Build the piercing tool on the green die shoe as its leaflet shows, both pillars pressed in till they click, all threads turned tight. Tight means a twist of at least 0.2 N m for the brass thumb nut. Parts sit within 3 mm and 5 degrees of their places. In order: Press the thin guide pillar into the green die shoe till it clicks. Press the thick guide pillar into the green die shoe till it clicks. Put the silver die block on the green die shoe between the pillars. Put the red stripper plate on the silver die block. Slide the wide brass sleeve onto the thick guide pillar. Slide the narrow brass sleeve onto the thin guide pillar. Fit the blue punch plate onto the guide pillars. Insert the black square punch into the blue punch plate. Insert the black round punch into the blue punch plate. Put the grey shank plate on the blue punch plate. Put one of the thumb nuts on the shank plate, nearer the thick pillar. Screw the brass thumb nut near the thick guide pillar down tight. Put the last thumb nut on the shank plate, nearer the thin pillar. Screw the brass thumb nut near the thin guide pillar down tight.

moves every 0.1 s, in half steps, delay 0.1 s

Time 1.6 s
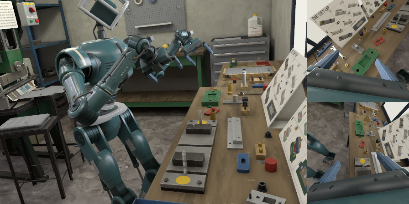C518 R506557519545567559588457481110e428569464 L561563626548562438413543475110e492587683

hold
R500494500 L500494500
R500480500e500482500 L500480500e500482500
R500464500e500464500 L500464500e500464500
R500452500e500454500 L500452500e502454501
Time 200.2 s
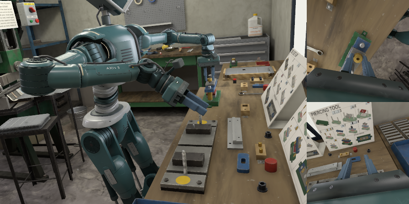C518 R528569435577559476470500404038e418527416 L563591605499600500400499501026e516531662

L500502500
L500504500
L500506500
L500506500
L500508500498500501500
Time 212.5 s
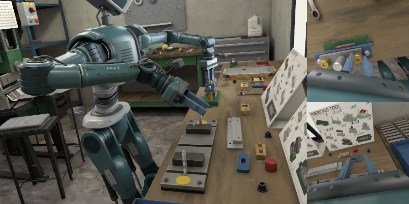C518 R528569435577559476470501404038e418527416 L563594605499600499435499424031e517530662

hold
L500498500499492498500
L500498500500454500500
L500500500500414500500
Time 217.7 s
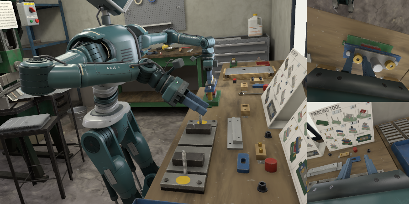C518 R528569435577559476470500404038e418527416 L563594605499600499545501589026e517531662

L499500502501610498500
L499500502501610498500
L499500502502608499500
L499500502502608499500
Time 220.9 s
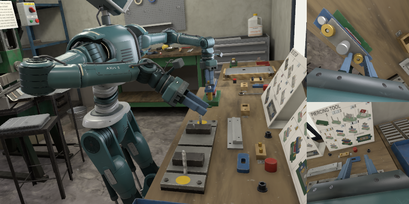C518 R528569435577559476470500404038e418527416 L563595605500600499548499412034e516531662

L500500500501390502500
L500500500500392500500
L500500500498392501500
L500500500498394501500
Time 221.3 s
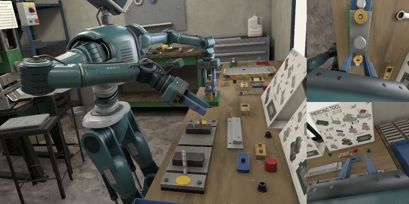C518 R528570435577559476470500404038e418526416 L563595605500600500596500474034e516531662

L500500500500392500500
L500500500500392500500e502494499
L500500500498392501500
L500500500498392501500
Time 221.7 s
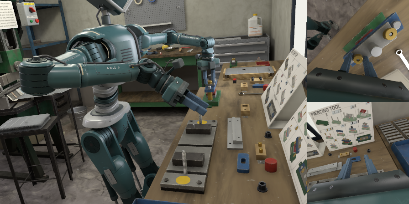C518 R528570435577559476470500404038e418527416 L563595605500600500587500550034e516531662

L500500500499392502500
L500500500499392502500
L500500500500392500500
L498500501500392500500
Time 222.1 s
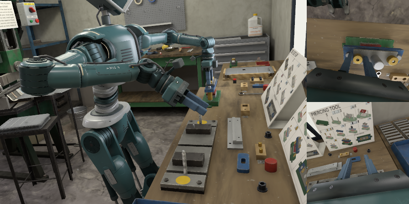C518 R528569435577559476470500404038e418527416 L563595605499600499524501597034e516532662

L500500500498392501500e500498500
L500500500498392501500
L500500500500392500500
L500500500501392502500
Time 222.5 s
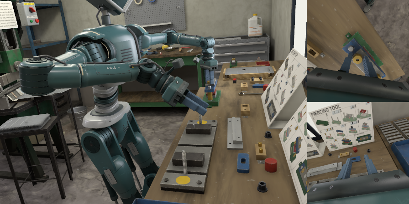C518 R528569435577559476470500404038e418527416 L563595605500600499447500585034e516532662

L500500500498394501500e500498500
L500500500498392501500
L500500500498392501500
L500500500500400500500
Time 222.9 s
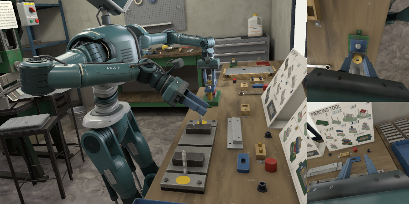C518 R528569435577559476470500404038e418526416 L563595605499600499403500523034e516532662

L500500500500436500500
L500500500500476500500
hold
hold
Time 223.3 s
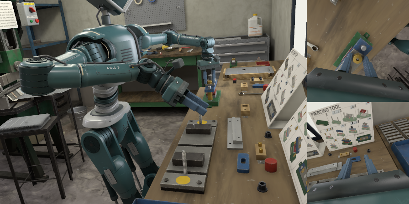C518 R528569435577559476470500404038e418526416 L563595605500600499401500484034e516532662

L500500500500500500466
hold
hold
hold
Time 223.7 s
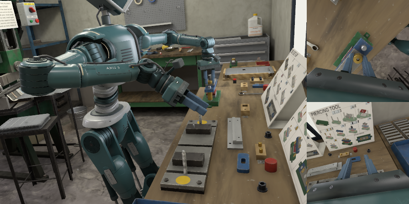C518 R528570435577559476470500404038e418526416 L563595605500600499401500484026e516532662

L500500500500508500500
L500500500500546500500e502492499
L500500500500584500500
L498500501500604500500
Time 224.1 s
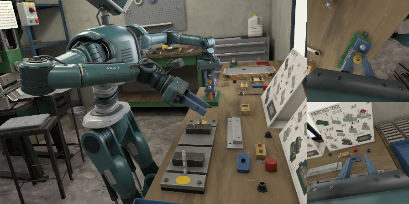C518 R528570435577559476470500404038e418527416 L563595605499600499401499516026e516531662

L498500501502608499500
L498500501502608499500
L498500501502606499500
L498500501500608500500
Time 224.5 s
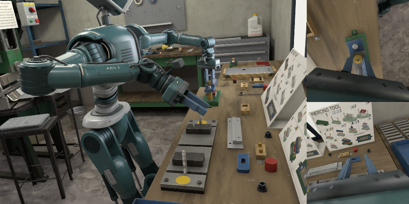C518 R528569435577559476470500404038e418527416 L563595605499600500442500581026e516532662

L498500501500608500500e499494502
L498500501502608499500
L498500501501608498500
L498500501500610500500
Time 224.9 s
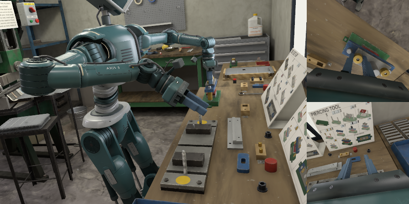C518 R528570435577559476470500404038e418527416 L563595605500600500517500598026e516531662

L498500501502608499500
L498500501502608499500
L499500502502608499500e499494502
L499500502502608499500
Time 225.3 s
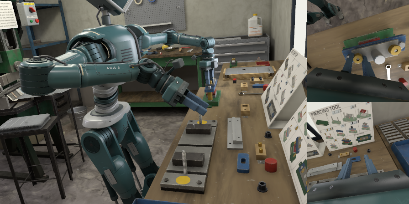C518 R528569435577559476470500404038e418527416 L563595605499600499583501556026e517531662

L499500502502606499500
L499500502501606498500
L499500502501608498500
L499500502501608498500
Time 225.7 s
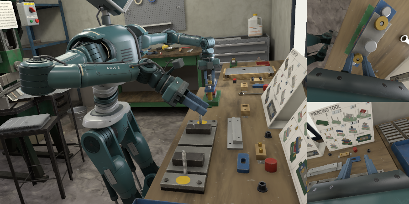C518 R528570435577559476470501404038e418527416 L563595605499600499598500481026e516531662

L501500502501610498500e500496500
L501500502501608498500
L501500502501608498500
L501500502501606498500
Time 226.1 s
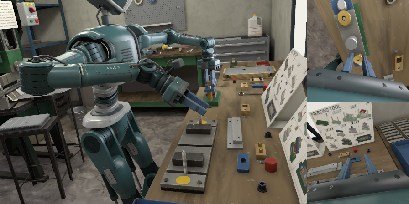C518 R528570435577559476470501404038e418526416 L563595605499600500555500416026e516531662

L501500502499606498500
L501500502499608498500e499492502
L501500502499608498500
L501500502499608498500
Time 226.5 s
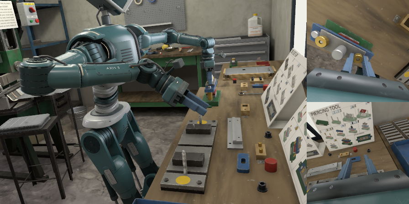C518 R528570435577559476470501404038e418527416 L563595605500600500479500402026e516530662

L500500500500602500500
L500500500500564500500
L500500500500524500500
hold
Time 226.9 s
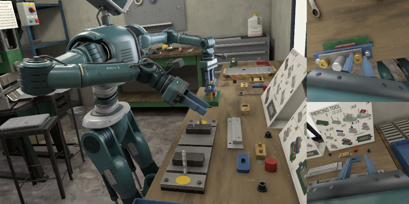C518 R528569435577559476470500404038e418527416 L563595605499600499436499423026e516531662

hold
L500500500499500498510
L500500500500500500508
hold
hold
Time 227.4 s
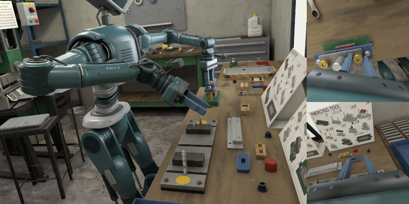C518 R528569435577559476470500404038e418527416 L563595605499600499436499423034e516531662

L500500500499492498500
L500500500499456498500
L500500500500416500500
L500500500499396502500
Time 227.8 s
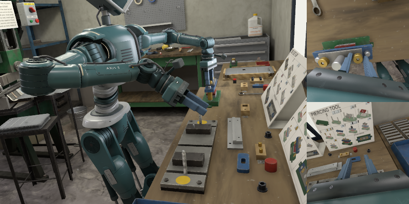C518 R528569435577559476470500404038e418527416 L563595605500600499454500411034e516531662

L500500500498392501500e500498500
L500500500500392500500
L500500500500392500500
L500500500498392501500
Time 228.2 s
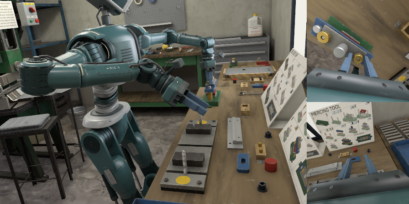C518 R528569435577559476470500404038e418527416 L563595605500600500531500405034e516531662

L500500500498394501500e500498500
L500500500498392501500
L500500500500390500500
L500502500501392502500
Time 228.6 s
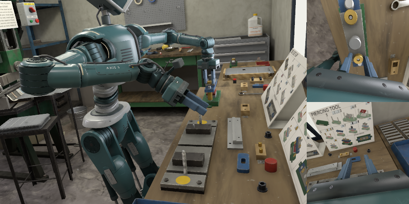C518 R528569435577559476470500404038e418526416 L563595605500600499589499455034e516531662

L500500500499394502500e502496499
L500500500498392501500
L500500500500392500500
L500500500500392500500
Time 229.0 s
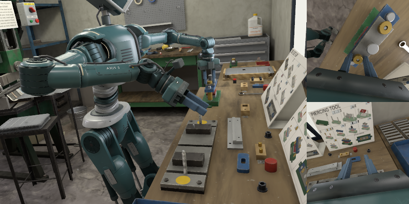C518 R528570435577559476470500404038e418527416 L563595605500600500595500532034e516531662

L500500500498392501500
L500500500498392501500
L500500500498392501500e500498500
L500500500500392500500
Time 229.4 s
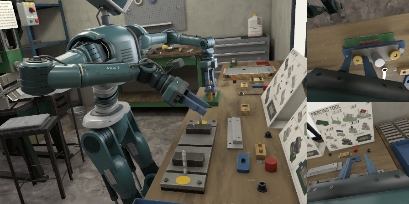C518 R528569435577559476470500404038e418527416 L563595605500600500543500590034e516532662

L500500500501392502500
L500502500499392502500
L500500500498392501500e499494502
L498500501498392501500
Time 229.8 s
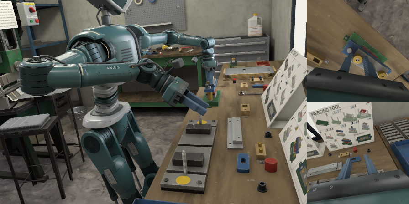C518 R528570435577559476470500404038e418527416 L563595605499600500466500594034e516531662

L498500499500392500500
L500502500500392500500
L502500499498392501500
L500500500498392501500
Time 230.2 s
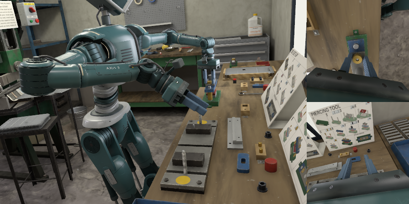C518 R528569435577559476470500404038e418527416 L563595605500600500409500542034e516532662

L500500500500400500500
L500500500500436500500
hold
L500500500500496500500
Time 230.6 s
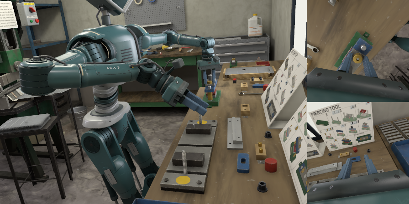C518 R528569435577559476470500404038e418527416 L563595605500600500401500485034e516532662

hold
hold
L500500500500500500466
hold
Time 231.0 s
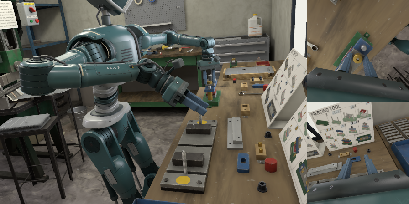C518 R528569435577559476470500404038e418527416 L563595605500600500401500484028e516532662

hold
hold
L499500498500508500500
L499500498500544500500e502492499
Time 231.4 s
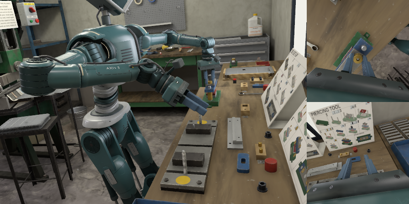C518 R528569435577559476470500404038e418527416 L563595605499600500401499486025e516533662

L499500498500584500500
L498500501500604500500
L498500501500608500500
L498500499500608500500
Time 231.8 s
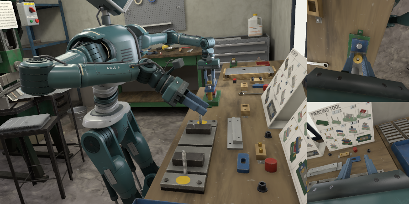C518 R528570435577559476470500404038e418527416 L563595605499600499415500552025e516532662

L498500499500606500500
L498500501499606498500
L498500501499608498500e500494500
L498502501500608500500
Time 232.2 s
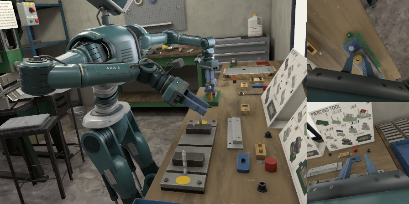C518 R528569435577559476470500404038e418527416 L563595605499600500477500597025e516532662

L498502501500608500500
L498502501499608498500
L498502501499608498500
L498502501500608500500
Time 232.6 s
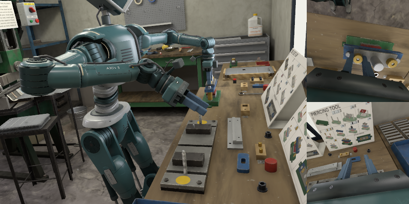C518 R528570435577559476470501404038e418526416 L563595605500600500552500585025e517532662

L499502502500608500500e499492502
L499502502500608500500
L499502502500608500500
L499502502499608498500
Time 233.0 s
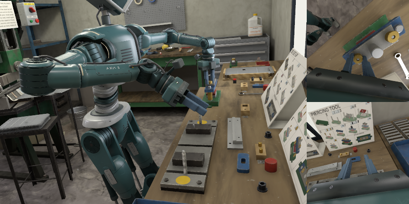C518 R528570435577559476470501404038e418527416 L563595605499600500598501522025e517531662

L499502502499606498500
L499502502501608498500
L501502502502608499500
L501502502502610499500
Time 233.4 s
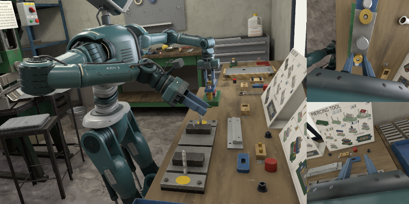C518 R528569435577559476470501404038e418527416 L563595605499600500585501447026e517531662

L500502500499610498500e499492502
L498502501499610498500
L499502502499608498500
L501502502499610498500
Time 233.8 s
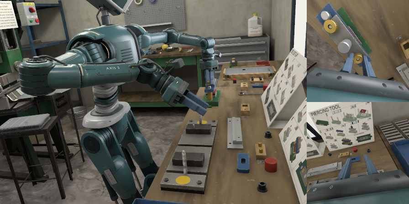C518 R528570435577559476470501404038e418527416 L563595605499600500522500403026e517531662

L501502502499602498500
L501502502499566498500
hold
hold
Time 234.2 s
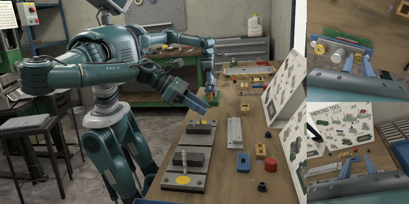C518 R528569435577559476470501404038e418527416 L563595605500600500475500403025e516531662

L502502499498502501500
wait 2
L502502499500530500500
L502502499500554500500
L502502499500544500500
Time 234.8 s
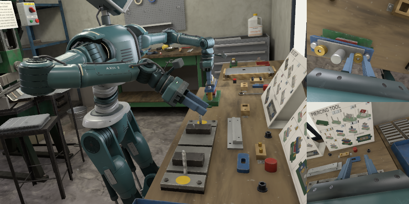C518 R528569435577559476470501404038e418527416 L563595605500600500462500407026e516531662

hold
hold
hold
L500502500500502500510
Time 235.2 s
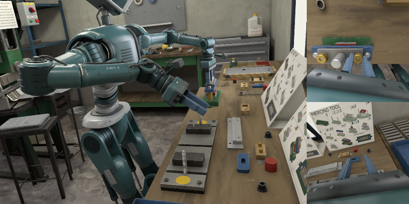C518 R528569435577559476470501404038e418527416 L563595605500600500451500413026e516531662

L500502500500502500509
hold
hold
hold
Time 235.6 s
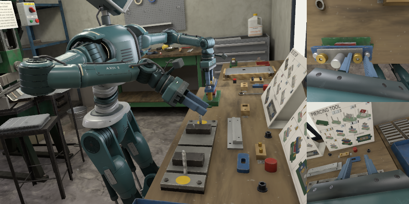C518 R528569435577559476470501404038e418527416 L563595605500600500450500413035e516531662

hold
L501490502
L501474502
L502454501498490501500
L502442501500474500500
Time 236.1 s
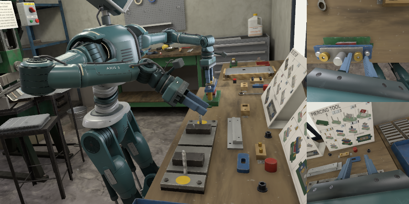C518 R528569435577559476470500404038e418527416 L563590605500600499452499412035e516530662

L502442508500444500500e497480505
L503446512499420498500
L505450517500408500500
L506454521500404500500
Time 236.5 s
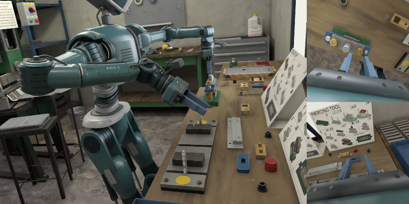C518 R528569435577559476470500404038e418526416 L564578607500600500503500400035e515527663

L509456524498404501500
L511460530498404501500
L511472538500406500500
L514484544500406500500
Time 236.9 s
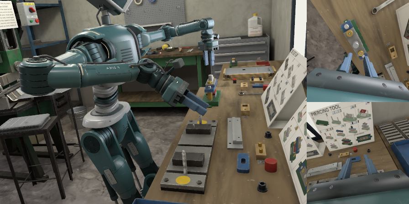C518 R528569435577559476470500404038e418526416 L566570614500600500567499426035e512526665

L514504544500404500500
L511522540500404500500
Re500502500 L510534535500406500500e486500510
L511540530500406500500e488500508
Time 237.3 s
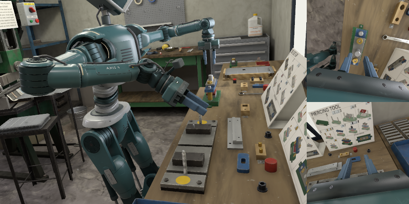C518 R528569435577559476470500404038e418527416 L568573623500600500599500487035e509526667

L510542526500404500500e490504507
L507544525498408501500
L505538519498422499500
L504530513500442500500
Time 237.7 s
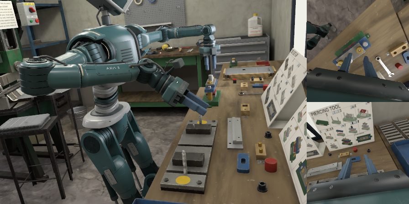C518 R528569435577559476470500404038e418527416 L570582628500600500587500550035e508527668

L502516508500464500500
L501508504500484500500
hold
hold
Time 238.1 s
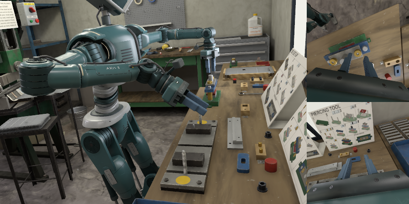C518 R528569435577559476470500404038e418527416 L570584629500600500577500564035e507528668

L500500500500500500500
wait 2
L501508498
L503518495
L503528497
L501534498499500502500
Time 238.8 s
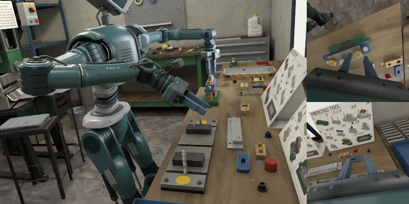C518 R528569435577559476470500404038e418527416 L570588629500600500577500564035e508528668

L499536498
L500534500
L500520500
hold
